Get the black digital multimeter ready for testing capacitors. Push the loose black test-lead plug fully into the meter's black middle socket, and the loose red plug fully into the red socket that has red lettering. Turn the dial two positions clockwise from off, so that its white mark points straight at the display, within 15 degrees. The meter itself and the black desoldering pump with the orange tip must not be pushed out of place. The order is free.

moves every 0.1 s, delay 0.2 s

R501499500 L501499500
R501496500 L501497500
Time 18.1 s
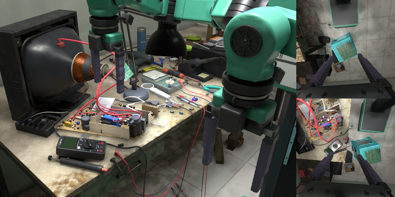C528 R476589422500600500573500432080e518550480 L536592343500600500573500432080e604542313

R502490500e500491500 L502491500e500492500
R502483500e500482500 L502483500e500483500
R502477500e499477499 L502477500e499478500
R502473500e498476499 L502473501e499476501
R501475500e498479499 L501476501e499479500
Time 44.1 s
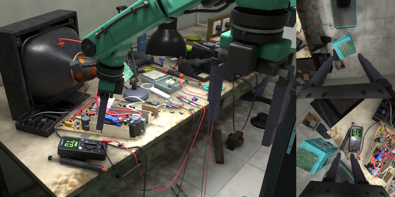C528 R469615416479598501497498600030e532516382 L536569343500600500573500431080e604519313

hold
hold
hold
hold
hold
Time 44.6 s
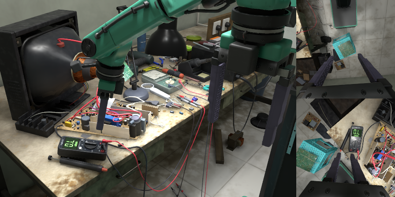C528 R469615416479598501497499600030e531516382 L536569343500600500573500431080e604519313

hold
hold
hold
hold
hold
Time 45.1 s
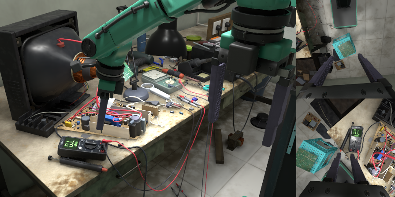C528 R469615416479598501497499600030e531516382 L536569343500600500573500431080e604519313

done
